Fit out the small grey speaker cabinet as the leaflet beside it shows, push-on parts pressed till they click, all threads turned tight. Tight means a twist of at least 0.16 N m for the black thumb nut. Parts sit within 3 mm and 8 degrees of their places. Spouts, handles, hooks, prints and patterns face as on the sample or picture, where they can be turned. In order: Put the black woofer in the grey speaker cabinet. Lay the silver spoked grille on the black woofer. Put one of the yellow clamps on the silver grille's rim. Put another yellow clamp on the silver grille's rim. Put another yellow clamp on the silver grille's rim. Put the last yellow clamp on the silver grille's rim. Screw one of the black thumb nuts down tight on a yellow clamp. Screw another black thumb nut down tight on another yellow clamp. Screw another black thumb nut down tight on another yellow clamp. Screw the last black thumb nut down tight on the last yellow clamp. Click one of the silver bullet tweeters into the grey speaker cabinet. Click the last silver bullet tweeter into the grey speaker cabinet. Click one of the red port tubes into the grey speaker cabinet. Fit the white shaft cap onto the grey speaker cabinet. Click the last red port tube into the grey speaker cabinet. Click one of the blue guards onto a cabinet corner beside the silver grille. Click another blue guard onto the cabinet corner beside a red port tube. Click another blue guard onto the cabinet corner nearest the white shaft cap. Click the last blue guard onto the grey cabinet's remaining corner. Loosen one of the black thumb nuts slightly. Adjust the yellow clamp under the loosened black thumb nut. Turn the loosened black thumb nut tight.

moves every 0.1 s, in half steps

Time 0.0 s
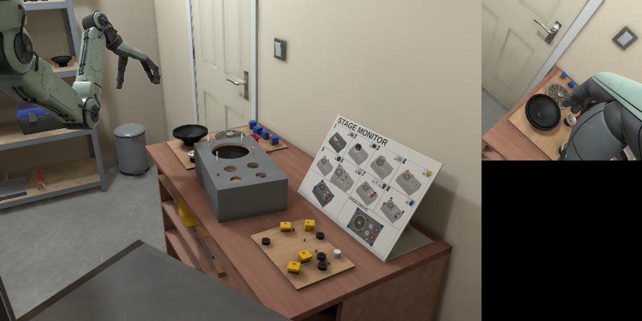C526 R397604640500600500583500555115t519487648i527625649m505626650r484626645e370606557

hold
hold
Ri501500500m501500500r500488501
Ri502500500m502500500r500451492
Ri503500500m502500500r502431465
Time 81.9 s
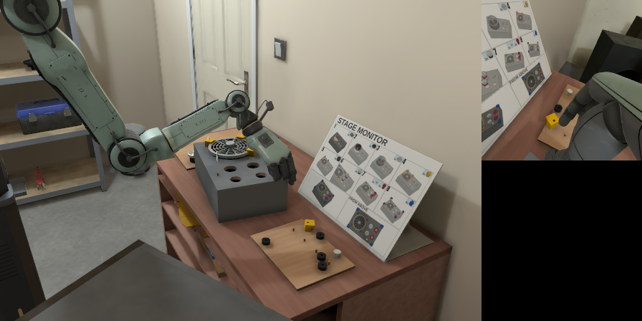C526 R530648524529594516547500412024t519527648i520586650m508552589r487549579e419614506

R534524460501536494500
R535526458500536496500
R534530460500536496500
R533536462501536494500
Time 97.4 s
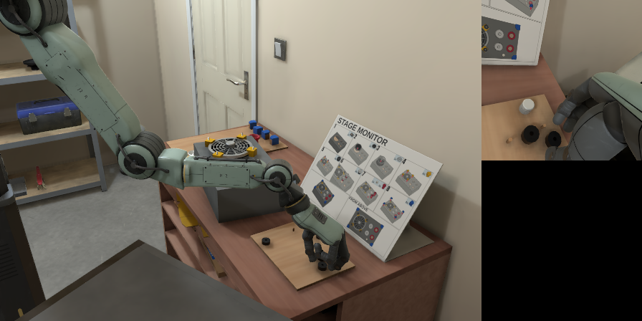C526 R549675462500600500589500455033t520530649i531583650m508582650r487549580e435608484

R500518500i500499500m500499500
R500510500t500507499i500497500m500498500r500500497
Rt500501500m500498500r499500500
Rt500502500r499500500
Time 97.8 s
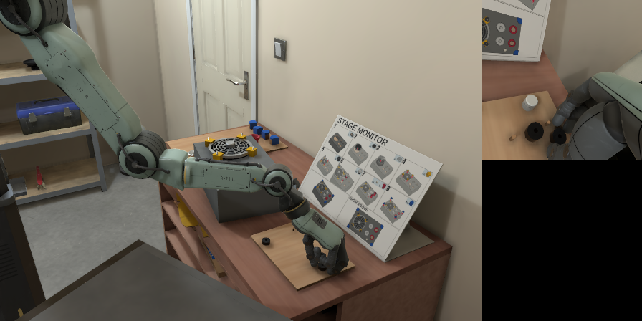C526 R549678462500600500589500455026t520535648i531579650m508579650r486548579e436607484

Rt500505499i500497499m500497499r500500498
Rt501510498i499495499m500495499r501500496
hold
Rt500507498i500496499m500496499r500500497
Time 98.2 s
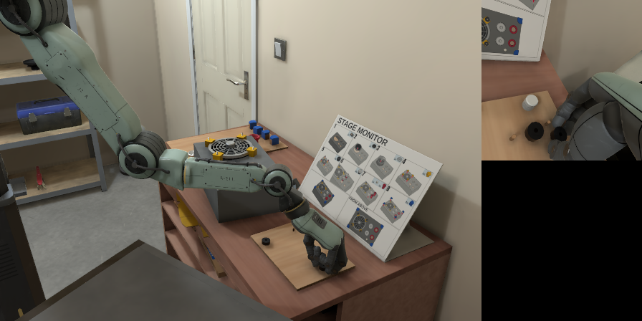C526 R549678462500600500589500455018t520540647i530577649m508576649r487549575e435607484

Ri500495499m500496499r500500497
Rr500500497
Rr500501497
Rt501507498r500501497
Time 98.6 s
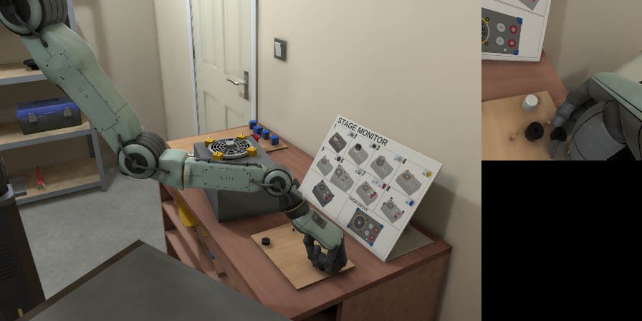C526 R549678462500600500589500455017t520540647i531575649m508576649r487549571e435607484

Rr500501497
R500496500
R500482500r500501498
R499466506500498500500
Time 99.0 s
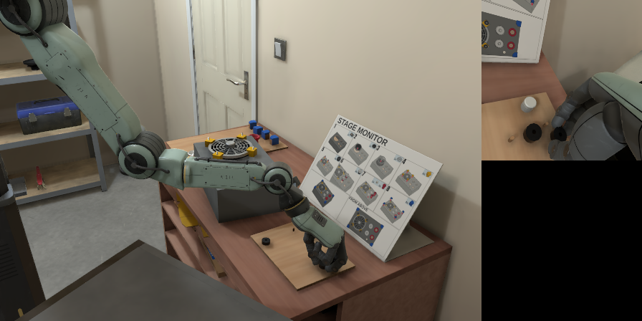C526 R549675462500600500589500455017t520540647i531576649m508576649r487550568e435608484

R493450524500490500500
R484442542500480500500r500501499
R478448562500470500500
R474458573500466500500
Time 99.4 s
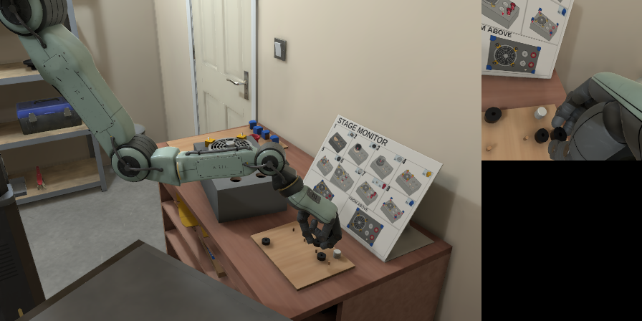C526 R545664473501600499596499471017t520540647i531576649m508576649r487551567e430611486

R475466576500464500500
R475470576502462501500
R475472571501462503500
R476474570501462503500
